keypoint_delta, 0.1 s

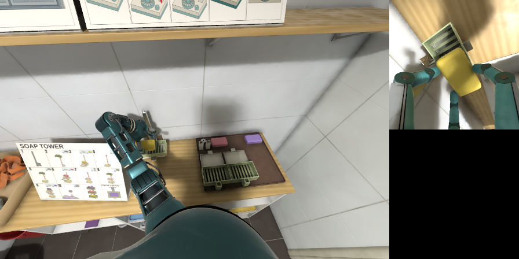R -261 588 431, -2 99 16, -80 8 -59, 69, tips 0 -40 151, 43 25 153, -33 19 151. Base. Head 10 49. Camera 1533, 0 75 66, 100 0 0

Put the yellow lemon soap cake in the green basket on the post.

R502500501487502490511499507t500507498i481489496m512493496 B500500500
